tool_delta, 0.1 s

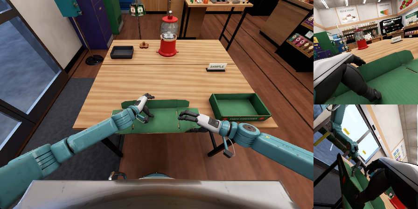R 142 489 246, -59 74 31, -66 -67 34, 80, tips 16 -1 124, 21 94 125, 4 94 125. L -27 533 374, 51 82 26, 0 31 -95, 95, tips 19 4 124, 22 -106 124, 4 -106 125. Base. Head 0 54. Camera 1424, 0 81 59, 100 0 0

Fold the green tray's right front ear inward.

R488534515500505494499t499500500i500500500m500500500 L493503509502498501501t490501500i500500500m500500500 B500500500
